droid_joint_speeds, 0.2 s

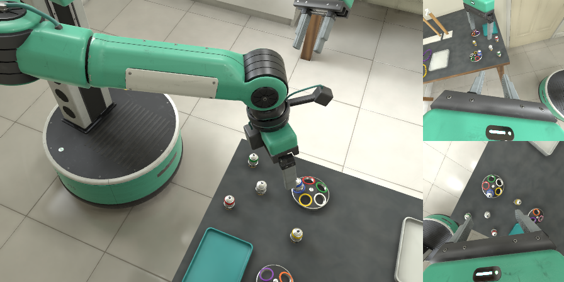R joints 97 31 -106 63 -82 68 -18, 802 -252 932, 23 7 -97, 74 -66 13, 99. L joints 79 26 -72 72 -70 62 -69, 737 9 999, 9 -76 -64, -94 14 -30, 40. Torso joints 585. Camera 912 -669 1548, -32 51 -80, 85 52 0

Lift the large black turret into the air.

[-0.12, -0.38, -0.14, -0.54, 0.14, -0.25, 0.87, 0.10, -0.19, -0.08, 0.18, -0.26, 0.30, -0.14, 0.17, 0.63, -0.006]
